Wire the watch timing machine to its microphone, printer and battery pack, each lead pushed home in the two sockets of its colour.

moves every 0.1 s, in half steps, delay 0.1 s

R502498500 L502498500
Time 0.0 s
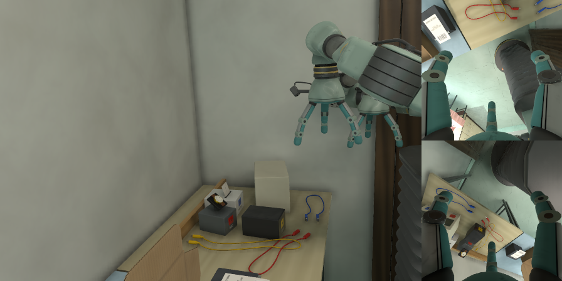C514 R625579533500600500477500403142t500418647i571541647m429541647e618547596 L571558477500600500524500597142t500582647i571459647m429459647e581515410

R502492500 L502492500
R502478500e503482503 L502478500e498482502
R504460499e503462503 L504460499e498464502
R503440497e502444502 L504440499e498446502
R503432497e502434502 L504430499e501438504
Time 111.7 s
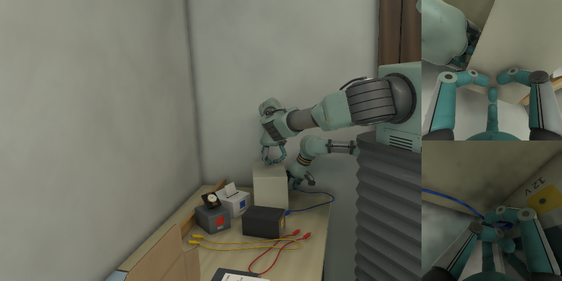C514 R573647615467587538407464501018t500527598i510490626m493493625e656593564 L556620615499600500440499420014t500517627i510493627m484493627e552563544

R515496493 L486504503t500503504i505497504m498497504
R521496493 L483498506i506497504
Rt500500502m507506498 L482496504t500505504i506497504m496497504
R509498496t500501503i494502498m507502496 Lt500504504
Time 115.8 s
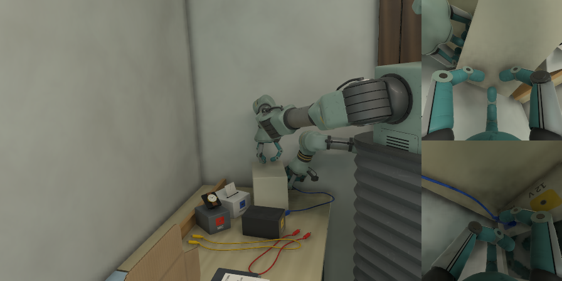C514 R577646614475590535404474499033t500528601i520512633m480511632e657592566 L551617616500600500440500420029t500523633i519489632m481489632e552560545

hold
hold
hold
Ri496497501m504497501
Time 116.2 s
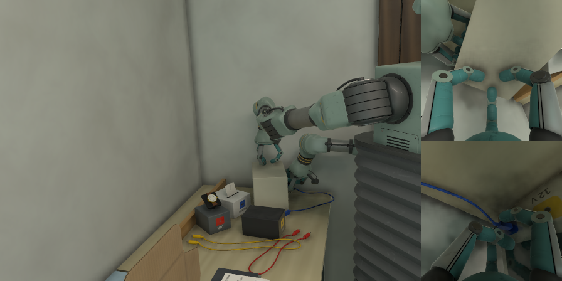C514 R577648614475590535404474499033t500529602i520512633m480511632e657592565 L551618616500600500440500420029t500523633i519489632m481489632e552560545

hold
Ri494497499m505497499
Ri493496498m506497498
Ri493496497m507497497
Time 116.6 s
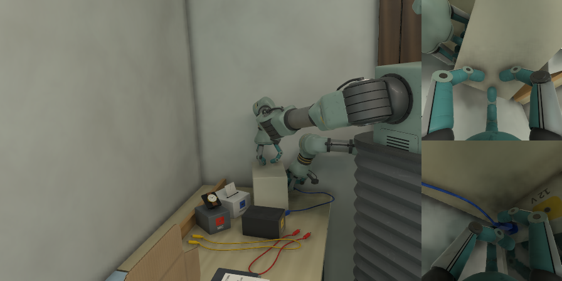C514 R577648614475590535404474499028t500529602i516509633m484509633e657592565 L551618616500600500440500420029t500523633i519489632m481489632e552560545

Ri494496497m506497498
Rt500499498i494496497m506497498
Ri494497498m506496498
Ri494497498m506496498
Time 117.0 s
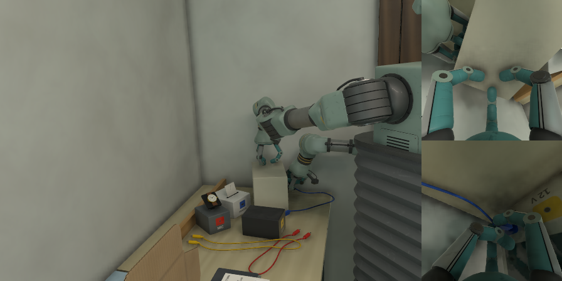C514 R577648614475590535404474499017t500529602i509505631m490506631e657592565 L551618616500600500440500420029t500523633i519489632m481489632e552560545

Ri493498497m506496497
hold
hold
R494498499500496510500t500500501 L509508492
R484498501502492520500 L514520489
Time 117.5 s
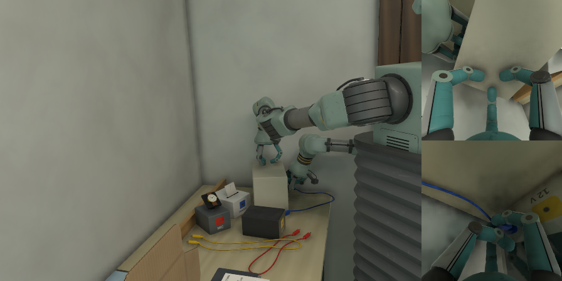C514 R577648614475590535404474499014t500528600i508503631m491504632e657592565 L551618616500600500440500420029t500523633i519489632m481489632e552560545

R474496501502492520500 L517528486
R470496502 L523534483
R464496502 L525534484i502499502m501498501
R460494502t500499498 L526532486m502497502
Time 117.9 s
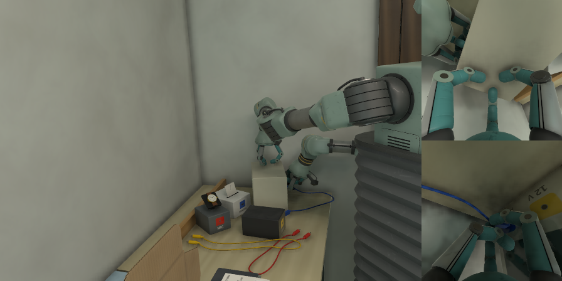C514 R575647614467588535406466496013t500528601i508500629m491500630e658593565 L551619615499600501440500420027t500522631i517490631m479490631e551562544

R456494503i496505501m504505501 L527532490i505498504
R453494502t500500499i495506501m503505501 L527532492t500502504i506497505m503496504
R457494501 L525530493i508496505
R463494500 Lt500502505i508496506
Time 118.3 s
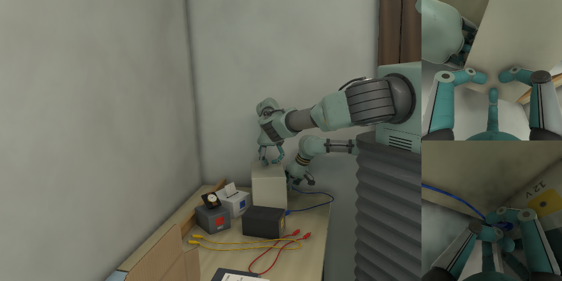C514 R571647615467587536406466496018t500527599i510491626m493492625e654591565 L553619614498600501441499420025t500521630i515491629m479491630e551563544

R467494499t500501501i494511503 Lt500503505i509495506m503494505
R469494498i496507502 L515532495t500503505i509495506
Rt500499499m501506503 Li510495506m503493504
Rt500497501 Lt500504505i510495506m503492504
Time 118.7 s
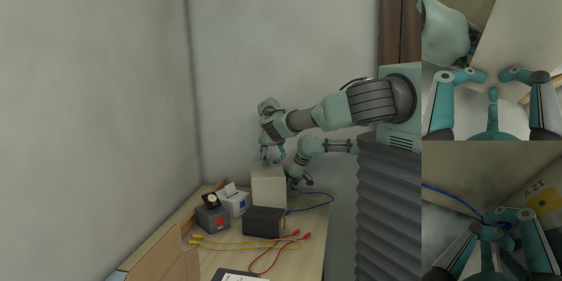C514 R570647615466587536406466496020t500527600i510489624m493490624e652590564 L554619614498600501441499420025t500521631i517490631m480492631e551563544

Rt500496502 Lt500504505i510495506m502491504
Rt500497501 L515534493i511494507m502491505
Rt500499499i498505503 Lm500491505
Lt500505506i511494507
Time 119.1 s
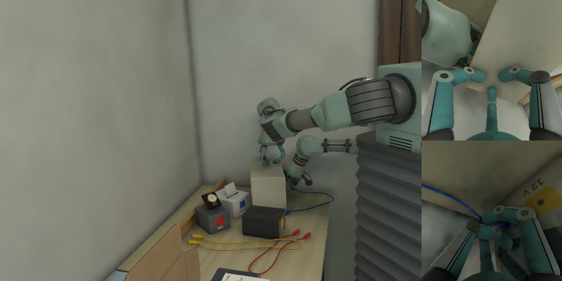C514 R569647615466587536406465495020t500524601i510487623m492488623e652590564 L554619614498600501441499420025t500521632i518490631m482490632e551562544

Li511494507
Li512494507m498491505
R491496496 L517534494i512493507
R505500493498496502500t500504501i498504502 L515530495t500505505m497491504
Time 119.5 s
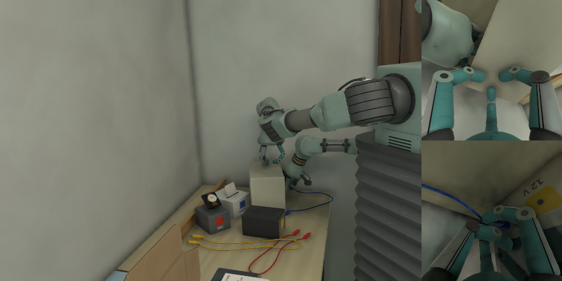C514 R568647615466587535406465495020t500524599i510487623m492488623e651589564 L553619614498600501441500420026t500522632i518490632m483489632e551562544

R519502492m501505502 L511526496t500505505i512493507
R531502493500496498500t500502498m502504501 L509522496t500505505m496492504
R536502496499500494500i497500499m503501499 L507518496m495493504
R536500496498502492500i498499499 L505516497m494494504
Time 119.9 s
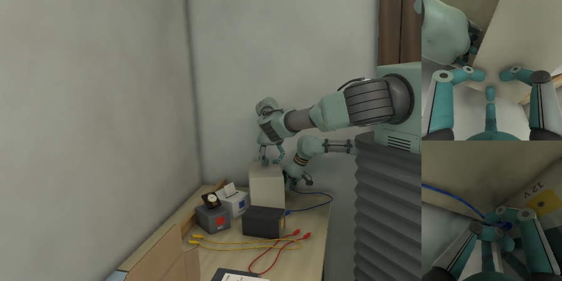C514 R570647614465587535407465494018t500527600i510491626m491493627e654591565 L553619614499600500440500420028t500523633i519490632m484487633e551562544

R528498498498504492500i500501500m501500500 Li511492506m494494504
R522496497498504492500
R516498499500502492500t500501501 Lt500503503m494496503
L505518497i509493505
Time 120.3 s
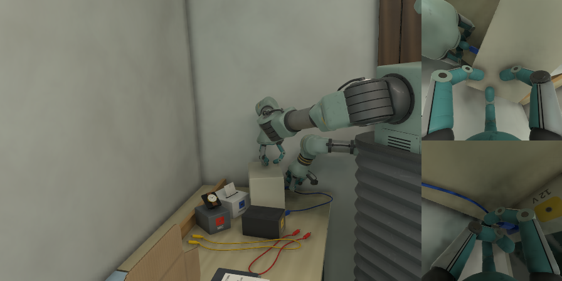C514 R575648614469589535405469495016t500526598i509491625m494493626e657593565 L553618614499600500440500420031t500524634i522489633m482485633e551562544

R506498499t500501502 Lt500502503i508493505m494497503
Rt500501502 Li507494505m495498503
Lt500502502i506494504m495499502
Rt500499498 Lt500501502i505494504
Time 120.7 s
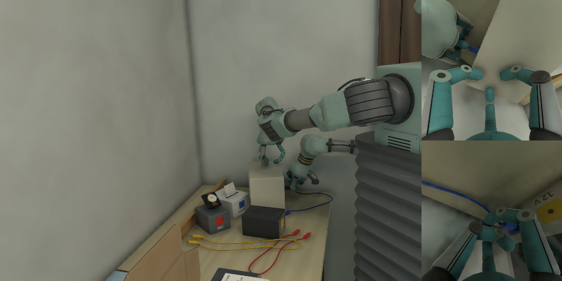C514 R576647614471589535404471496017t500528600i509492626m494493626e657593565 L553618614500600500440500420033t500524634i523488634m481485634e551562544

Rt500499498 Lm495500502
Rt500499498 Li504494505m495501502
R500500502 Lt500500501i503495504
Lm495502501
Rt500500501 Li502495504m495503501
R500500500 Lt500499501i501495504m496503501
Rt500501502 Lm497503501
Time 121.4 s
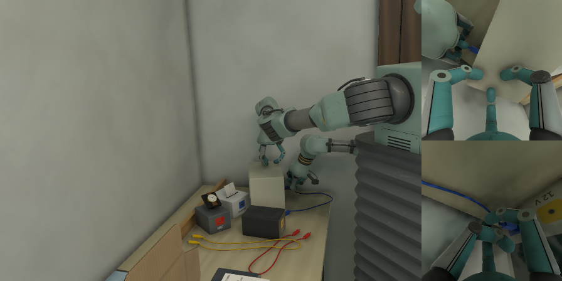C514 R576648614471589535404471496016t500527598i509492626m494493626e657593565 L553618614500600500440500420034t500524634i523488633m479487633e551562544

Rt500501502 Lt500498500i500495503m498502501
Lm499502501
Rt500492511i498508505m500510506 Li499495503
R502494500t500466529i507513507m491514507 L503512495t500498500i499495503m501502501
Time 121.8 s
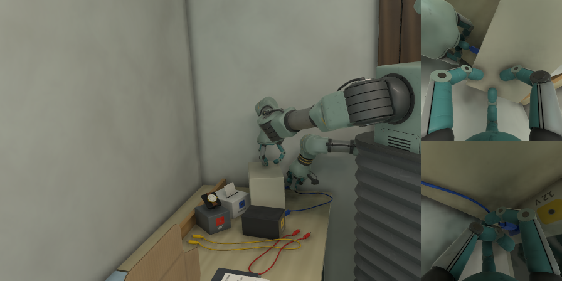C514 R576648614471589535404471496017t500528601i509492626m494493626e657593565 L553618614500600500440500420033t500524634i522488633m477489633e551562544

R502488500t500456529i513515506m486516505 L501506496i498495503m501502500
R498472502499500504500m488510502 L501500496t500498499m502501500
R495454505499498506500t500479508i506509501m493506500 L501494496m503501500
R490434508500496510500t500489502 Li498496502
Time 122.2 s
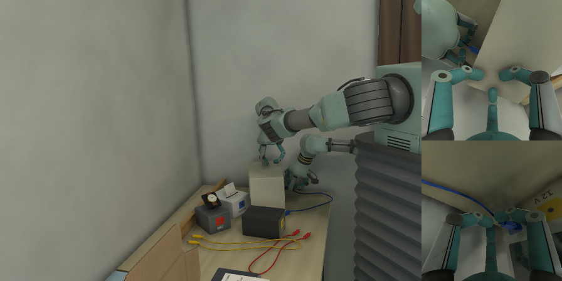C514 R576647614471589535404471496016t500489630i518506632m483508632e657593565 L553618614500600500440500420031t500522633i521488634m478489633e551562544

R484426510500496510500t500494501m499502500 L501494496t500501500m502500500
R486436509502496508500m500501500 Li498498500m501499499
R489456506501498506500 Li499499500
hold
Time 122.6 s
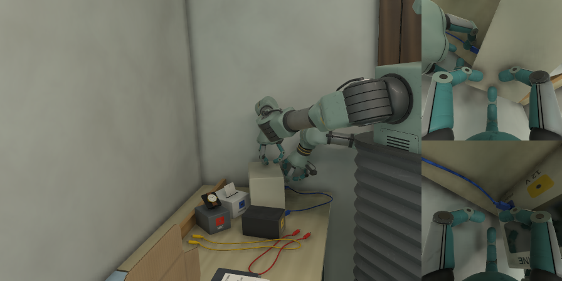C514 R573636616466588534406466494028t500478632i520511633m480511633e658590568 L553618614500600500440500420030t500522633i519485635m480490633e550562543

Li499501499
hold
Li500503498
hold
